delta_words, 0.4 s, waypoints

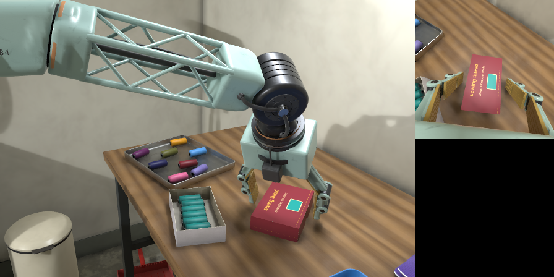R 175 445 711, 21 87 44, 90 0 -43, 131. Base. Camera 484, 0 38 92, 100 -1 0

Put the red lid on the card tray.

R right 0 tipaway 0 close 28 B500500500
